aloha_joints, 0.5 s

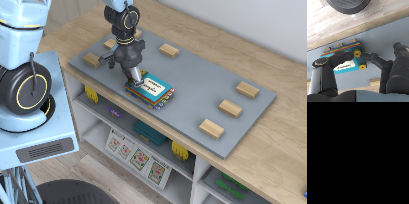R joints -36 25 -5 143 5 9 -74, 404 209 68, 6 1 -100, -18 98 0, 16, tips 0 -22 158, 30 106 170, 0 17 160, -30 108 169. Torso joints 510. Camera 183 -741 973, 21 66 -72, 95 -31 0
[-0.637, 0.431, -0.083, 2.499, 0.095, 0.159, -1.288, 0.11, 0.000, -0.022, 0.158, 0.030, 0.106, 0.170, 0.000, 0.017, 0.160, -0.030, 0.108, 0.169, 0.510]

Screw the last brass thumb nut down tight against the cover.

[-0.801, 0.441, -0.260, 2.510, 0.522, 0.153, -0.722, 0.01, 0.000, -0.021, 0.157, 0.030, 0.105, 0.171, 0.000, 0.014, 0.158, -0.030, 0.105, 0.171, 0.511]
